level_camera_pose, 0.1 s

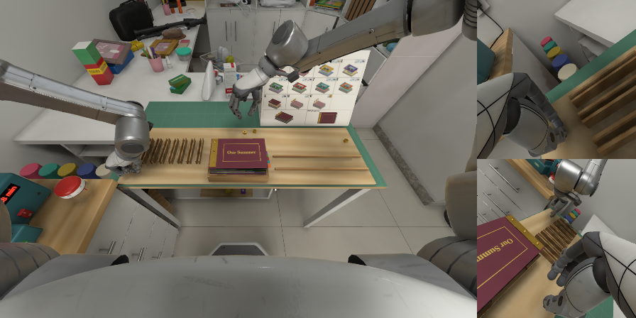R 23 373 459, -3 100 1, -98 -3 -20, 22, tips 15 31 134, 25 70 135, 7 70 136, -11 44 72. L -385 514 304, 0 100 0, 100 0 0, 0, tips 18 -45 131, 18 -58 133, 7 -48 71, -11 -45 63. Base. Head 0 55. Camera 536, 0 82 57, 100 0 0
R506593365497600501402497480022t500500500i500500500m500500500r500500500 L404628326500600500600500500000t500500500i500500500m500500500r500500500 B500500500 E500500

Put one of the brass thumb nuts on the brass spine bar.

R507593365500600500402500480022 L403630326500600500600500500000t499505502i499495502m500500501r500500502
